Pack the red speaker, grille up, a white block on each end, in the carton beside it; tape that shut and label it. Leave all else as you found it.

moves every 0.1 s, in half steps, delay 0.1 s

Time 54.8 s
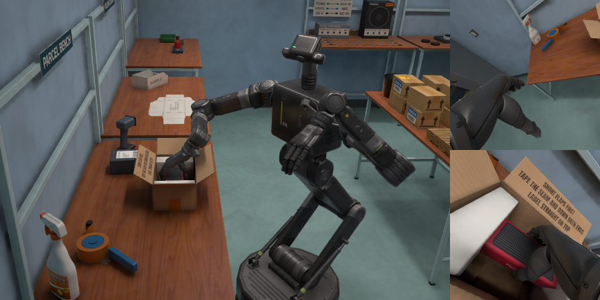C525 R451735674499600499401499489068t515503624i521586626m504586626r487586622l473590609e479685757 L562663578500600500583500555096t515512623i521394624m504394625r487393622l472396602e642664578

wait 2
Rl501499500
R501498502t499530498i500485499m500492499r500496500
R501502502500498500500t499509500i500496500m500498500r500499500l500499500
R502504503t500499500i500501500m500501500r500501500l499500500
R502504503497498499500i500502500m500502500r500502500l500501500
Rt499499500i500502500m500502500r500503500l500502499
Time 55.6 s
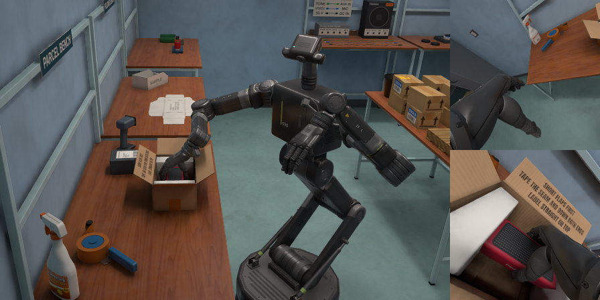C525 R451735674498600499401498488072t516500624i521587626m504587626r487586622l472592608e479685757 L562663578500600500583500555096t515512623i521394624m504394625r487393622l472396602e642664578

R504500502t499499500i500502500m500503500r500503500l500503499
R501494502500500500500t499495500i500507500m500508500r500508500l500506498
R501482502t500491500i500513500m500513500r500512500l500508496
R501470502t500489499i500513499m500515500r500513500l500508496
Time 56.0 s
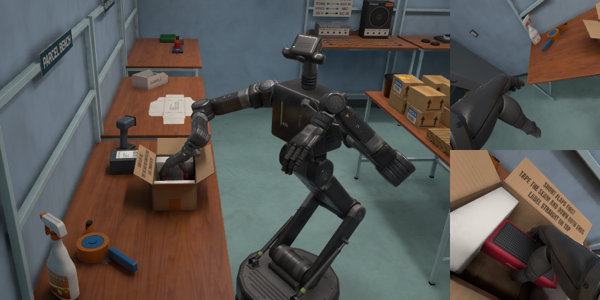C525 R451734674499600498401498487082t515497624i521594626m504593626r487593622l472596606e479685758 L562663578500600500583500555096t515512623i521394624m504394625r487393622l472396602e642664578

R501454502i500509498r500509500
R499448503r500507499l499506497
R499462503
hold
